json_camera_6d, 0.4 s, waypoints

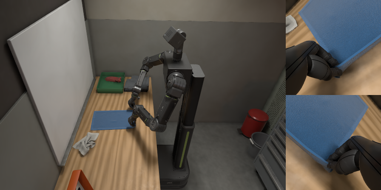R -93 125 1869, 29 79 54, -95 31 6, 0, tips 13 38 104, 19 42 105, 3 40 106, -11 39 102, -23 39 92. L -79 255 1691, 28 73 63, 96 -22 -16, 0, tips 15 -31 105, 19 -43 106, 4 -39 105, -11 -38 102, -23 -40 92. Base. Camera 1254, 2 -81 -59
{"right": {"position": [-0.093, 0.125, 1.869], "rotation": [0.115, 0.530, -0.840, -0.950, 0.305, 0.062], "gripper": 0.000, "thumb": [0.013, 0.038, 0.104], "index": [0.019, 0.042, 0.105], "middle": [0.003, 0.040, 0.106], "ring": [-0.011, 0.039, 0.102], "little": [-0.023, 0.039, 0.092]}, "left": {"position": [-0.079, 0.255, 1.691], "rotation": [-0.023, -0.647, 0.762, 0.961, -0.225, -0.162], "gripper": 0.000, "thumb": [0.015, -0.031, 0.105], "index": [0.019, -0.043, 0.106], "middle": [0.004, -0.039, 0.105], "ring": [-0.011, -0.038, 0.102], "little": [-0.023, -0.040, 0.092]}, "base": [0.000, 0.000, 0.000]}

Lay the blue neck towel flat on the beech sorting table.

{"right": {"position": [-0.108, 0.126, 1.869], "rotation": [0.098, 0.524, -0.846, -0.859, 0.474, 0.194], "gripper": 0.000, "thumb": [0.019, 0.072, 0.080], "index": [0.014, 0.017, 0.092], "middle": [0.005, 0.027, 0.098], "ring": [-0.011, 0.039, 0.102], "little": [-0.023, 0.039, 0.092]}, "left": {"position": [-0.094, 0.256, 1.690], "rotation": [-0.041, -0.653, 0.756, 0.876, -0.388, -0.287], "gripper": 0.000, "thumb": [0.019, -0.072, 0.079], "index": [0.014, -0.017, 0.091], "middle": [0.005, -0.030, 0.099], "ring": [-0.011, -0.039, 0.102], "little": [-0.023, -0.040, 0.092]}, "base": [0.000, 0.000, 0.000]}
